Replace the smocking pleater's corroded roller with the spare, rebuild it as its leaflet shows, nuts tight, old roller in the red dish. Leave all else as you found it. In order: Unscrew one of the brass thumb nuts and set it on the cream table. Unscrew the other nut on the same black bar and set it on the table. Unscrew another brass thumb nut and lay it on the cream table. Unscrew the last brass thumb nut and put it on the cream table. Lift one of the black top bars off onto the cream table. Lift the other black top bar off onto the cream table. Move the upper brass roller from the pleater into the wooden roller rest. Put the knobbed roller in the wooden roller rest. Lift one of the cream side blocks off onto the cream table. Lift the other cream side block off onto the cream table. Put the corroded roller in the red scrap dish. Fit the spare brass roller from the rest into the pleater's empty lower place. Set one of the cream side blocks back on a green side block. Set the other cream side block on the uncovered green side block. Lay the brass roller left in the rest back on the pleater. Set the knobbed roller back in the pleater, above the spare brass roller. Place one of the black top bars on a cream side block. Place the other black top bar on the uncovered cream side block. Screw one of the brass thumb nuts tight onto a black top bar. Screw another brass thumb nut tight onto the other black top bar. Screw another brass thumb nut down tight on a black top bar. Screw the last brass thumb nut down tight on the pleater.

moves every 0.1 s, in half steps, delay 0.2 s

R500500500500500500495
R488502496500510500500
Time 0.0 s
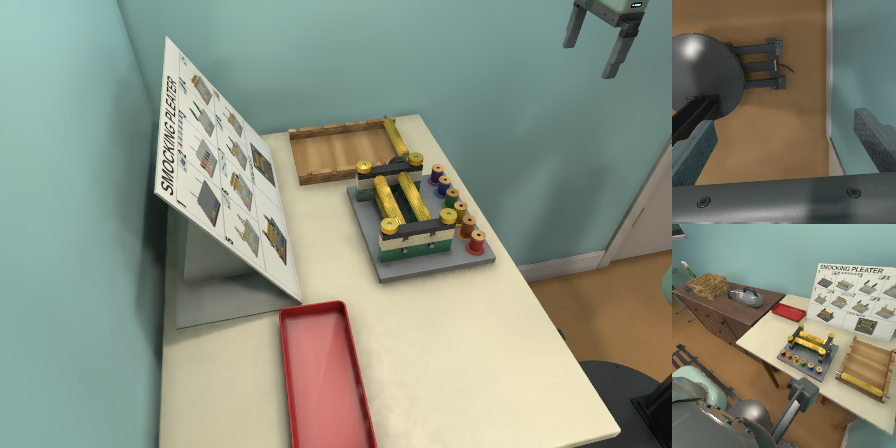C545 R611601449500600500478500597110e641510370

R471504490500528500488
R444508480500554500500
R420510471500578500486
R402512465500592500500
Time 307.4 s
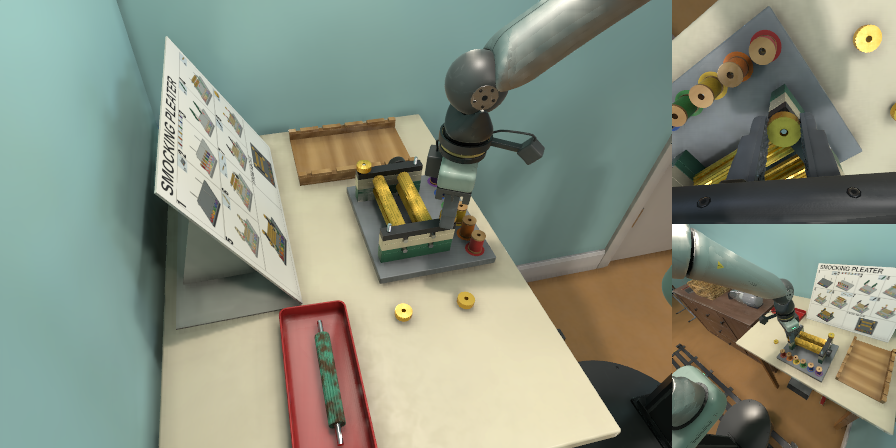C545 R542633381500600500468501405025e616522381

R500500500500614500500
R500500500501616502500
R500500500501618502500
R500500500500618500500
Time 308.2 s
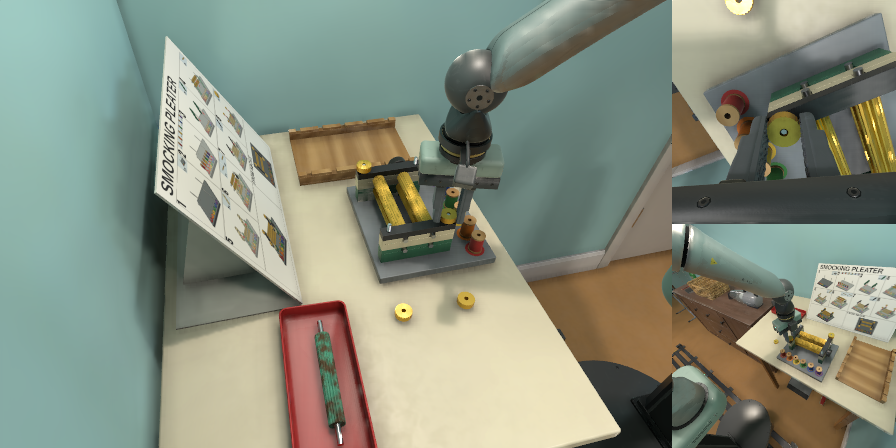C545 R542633381500600500405500533025e614520369

R500500500501618502500
R500500500500618500500
R500500500500618500500
R500500500500618500500
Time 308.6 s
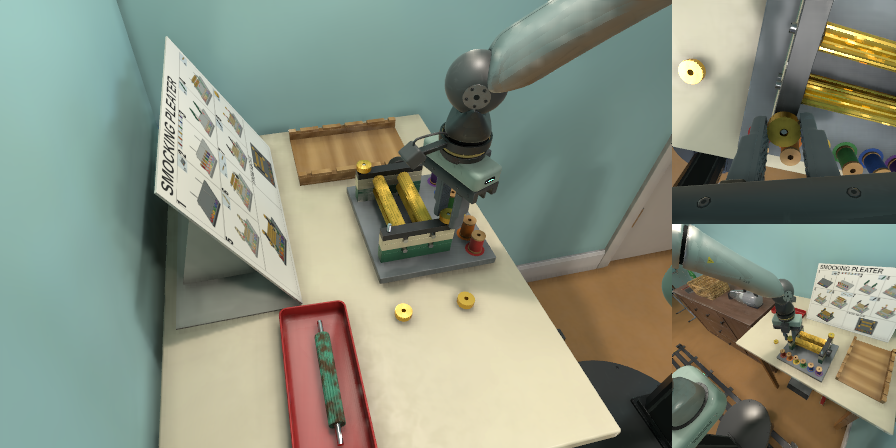C545 R542633381500600500477500597025e612520363

R500500500500618500500
R500500500500618500500
R500500500500618500500
R500500500500618500500
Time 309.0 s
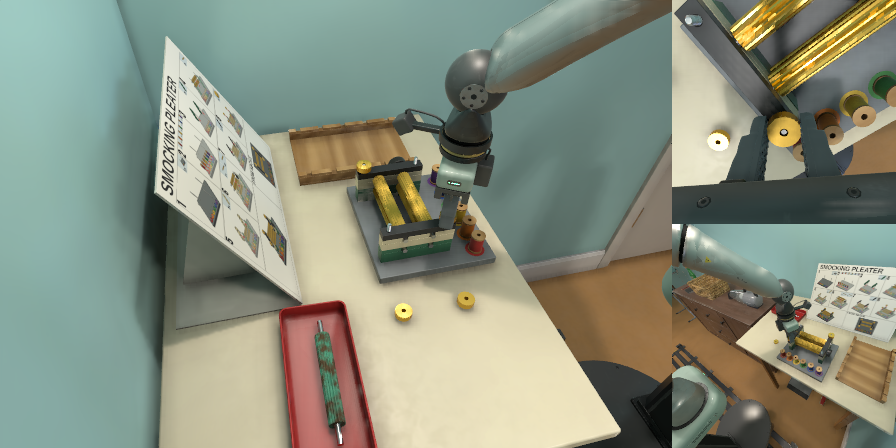C545 R542633381500600500562500579025e611520358

R500500500500618500500
R500502500500618500500
R500502500500620500500
R500500500500454500500
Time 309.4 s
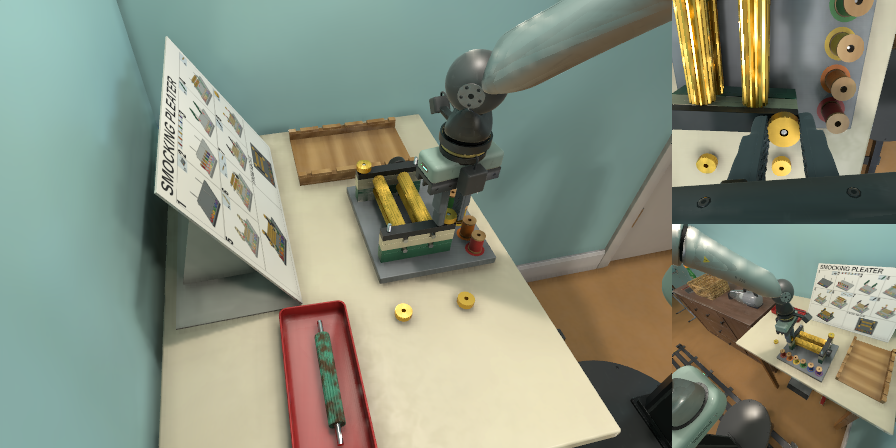C545 R542633381500600500599500513023e609521351

R500500500500404500500
hold
hold
hold
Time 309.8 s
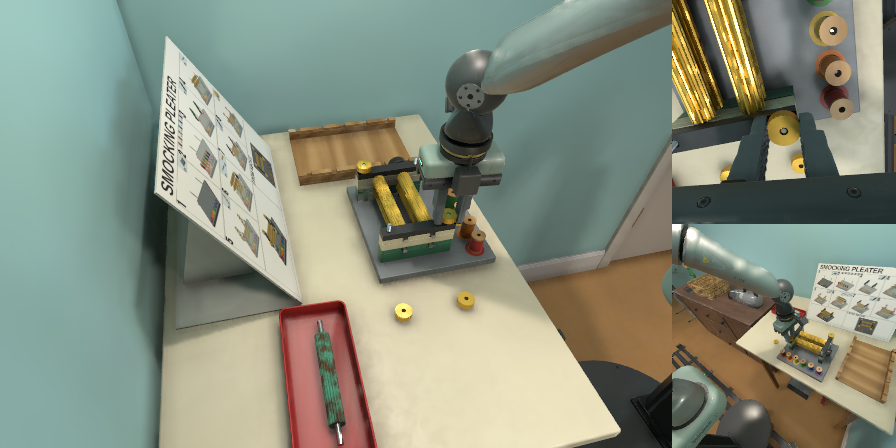C545 R542633381500600500598500520023e610521353

R499500503500528500500
R500500504502558499500
R499500503502572499500
R499500503501574502500
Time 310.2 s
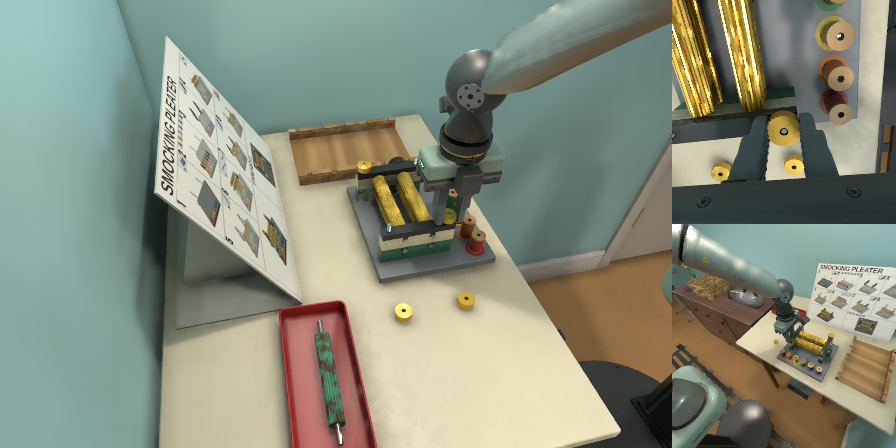C545 R542633381500600500600500508023e609521351

R500500500501574502500
R500500500500568500500
R500500500500544500500
hold
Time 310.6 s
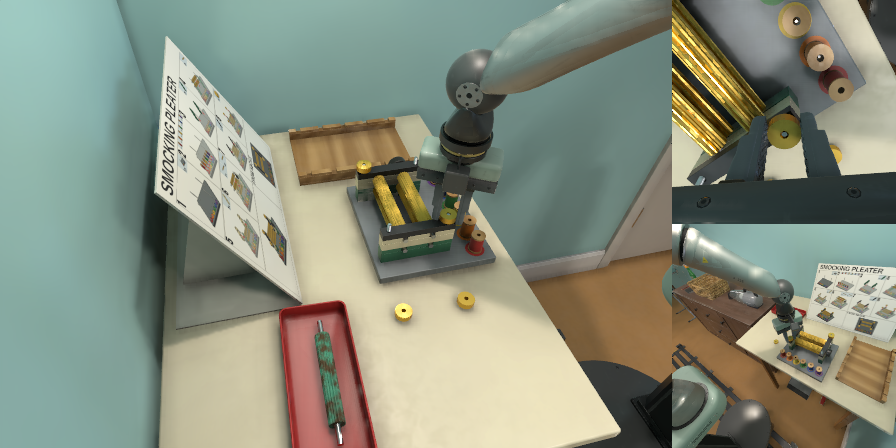C545 R542633381500600500590500456025e608522347

hold
hold
R497500499500500500511
hold
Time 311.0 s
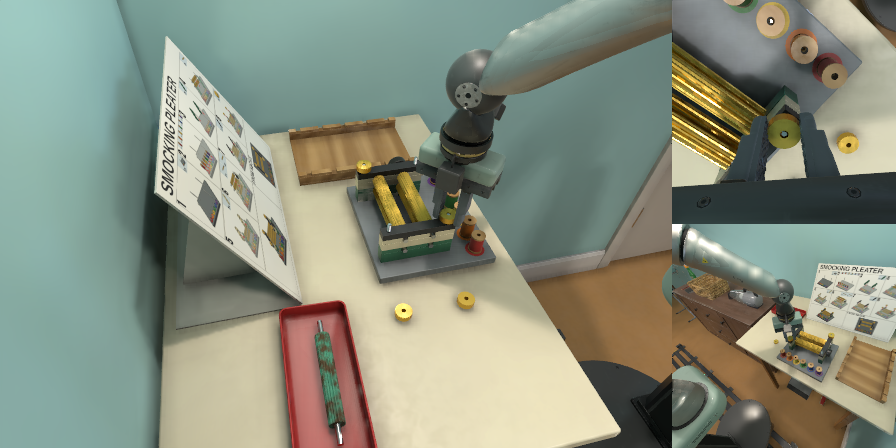C545 R542633381500600500583500445024e608522347

hold
hold
R500490500
R500474500
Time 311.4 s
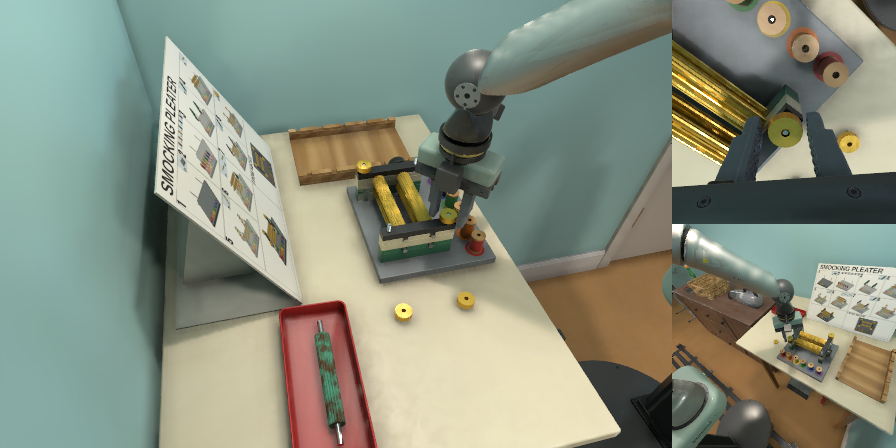C545 R542633381500600500583500445035e608523347

R502462496500480500500
R504458491500444500500
R505466481500416500500
R509478464500404500500
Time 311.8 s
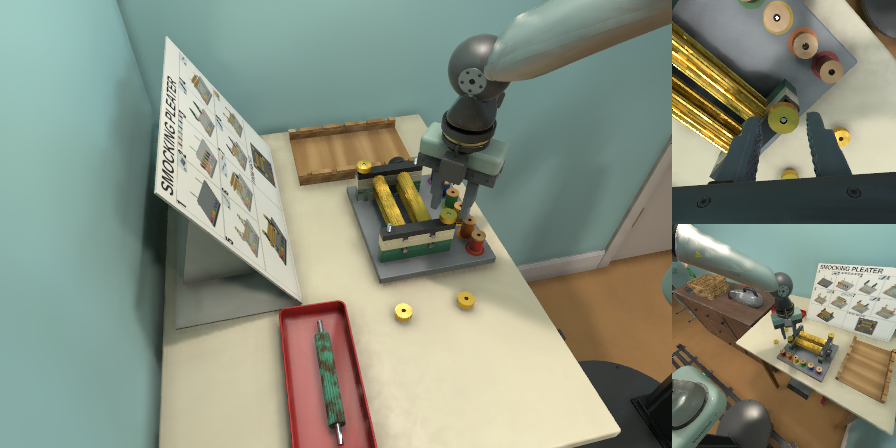C545 R542626380500600500593500462035e613520348

R511492452500400500500
R513504448500398500500
R513516451501398497500
R510528454501398497500
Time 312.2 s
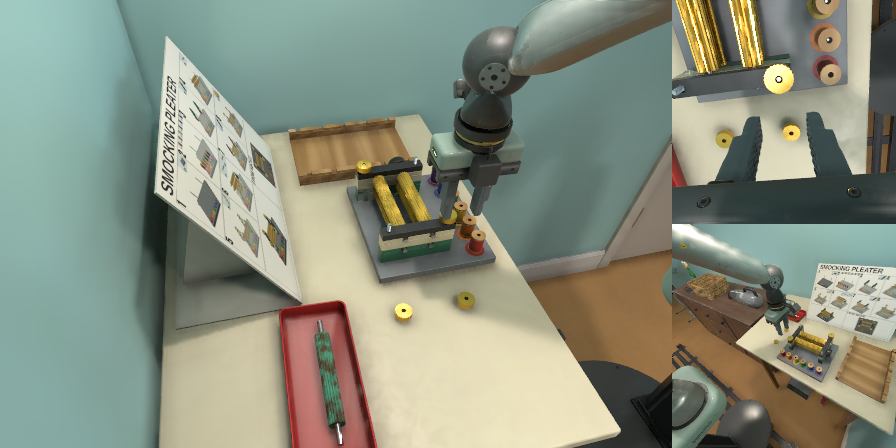C545 R545624369500600500589500545035e619516350

R509538460500398500500
R510546466500400500500
R509550469499402498500
R506552471499404498500
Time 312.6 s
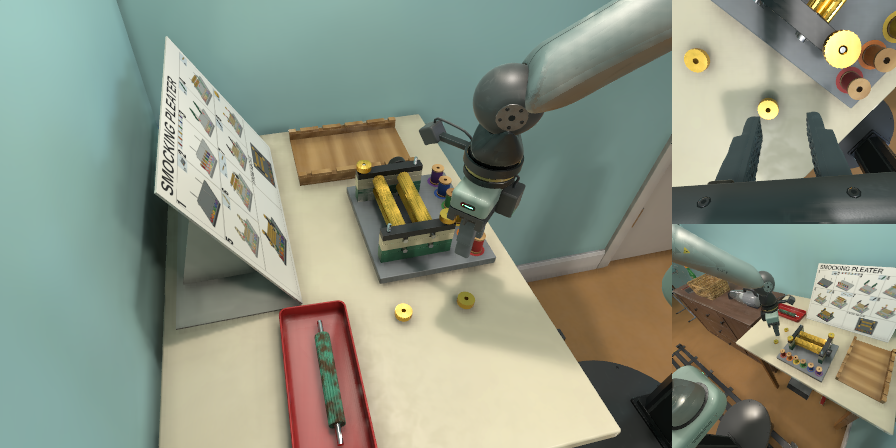C545 R547632361500600501533499595035e618517351

R505542476498420501500
R504530484500444500500
R504516491500468500500
R501506495500486500500
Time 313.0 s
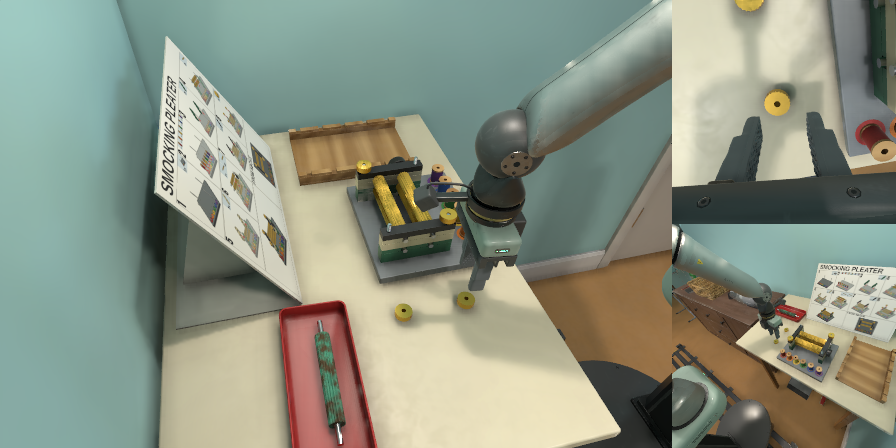C545 R548641356500600500480500598035e613519353

hold
hold
hold
R498518501
R498536501498502501500
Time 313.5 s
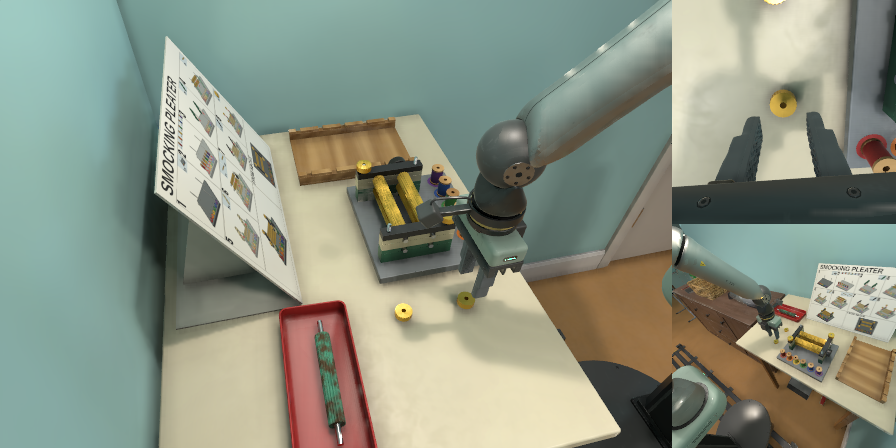C545 R548641356500600500477500597035e613519353

R500548500
R500546500
R499538498
R500524500500502500496
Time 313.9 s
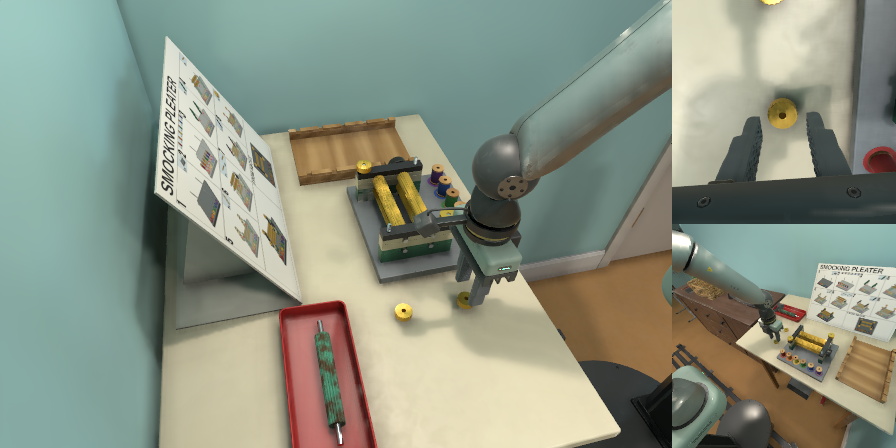C545 R548649356500600500478500597035e607523353

R500510500
hold
hold
R500500500500500500469
